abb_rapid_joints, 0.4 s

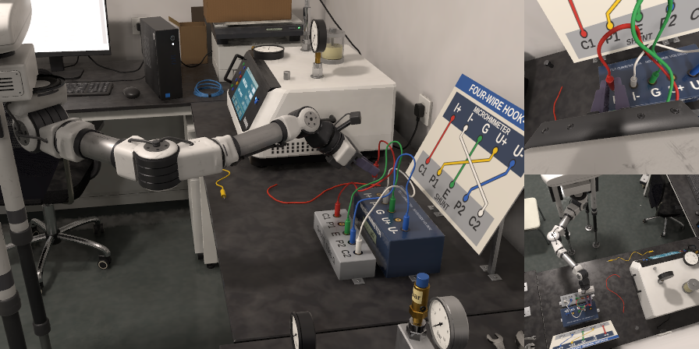R joints 53 88 -86 76 -123 48 39, 1008 -165 175, 80 -5 -60, -8 -100 -2, 11. Torso joints 620. Camera 418 -1430 804, 22 88 -42, 97 -24 -1
MoveAbsJ [52.6,87.6,-85.7,76.3,-123.1,47.7,39.3], vmax, fine, tool0;
g_MoveTo 11.2;
Set_torso [620.1];

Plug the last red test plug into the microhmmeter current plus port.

MoveAbsJ [50.9,86.5,-86.4,72.5,-125.4,44.5,38.3], vmax, fine, tool0;
g_MoveTo 0.0;
